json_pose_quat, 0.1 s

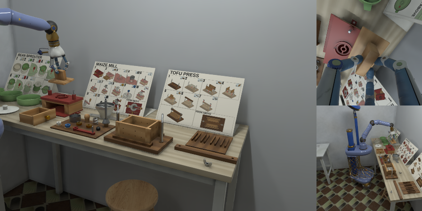R 614 42 1071, 21 4 -98, 97 13 21, 25, tips 0 -24 146, 15 11 144, -15 11 143. Base. Camera -409 -1306 1363, 81 51 -29, 54 -84 4
{"arm": {"position": [0.614, 0.042, 1.071], "rotation": [0.067, 0.655, 0.748, 0.082], "gripper": 0.025, "thumb": [0.000, -0.024, 0.146], "index": [0.015, 0.011, 0.144], "middle": [-0.015, 0.011, 0.143]}, "base": [0.000, 0.000, 0.000]}

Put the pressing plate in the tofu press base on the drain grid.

{"arm": {"position": [0.567, 0.007, 1.096], "rotation": [0.063, 0.656, 0.748, 0.077], "gripper": 0.011, "thumb": [0.000, -0.016, 0.143], "index": [0.013, 0.007, 0.142], "middle": [-0.012, 0.007, 0.142]}}
